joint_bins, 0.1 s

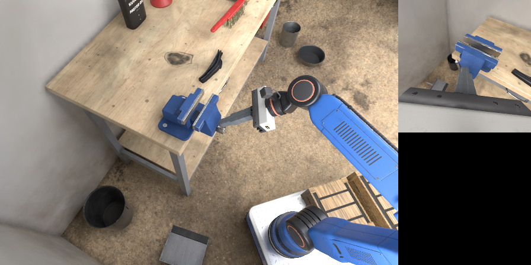R joints 77 -24 116 47 63 -70, 537 -438 95, 73 -27 -63, -35 -94 0, 0. Camera 723 -45 825, -12 -46 -88, -96 29 -3

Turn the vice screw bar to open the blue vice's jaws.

122 126 135 128 120 129 1
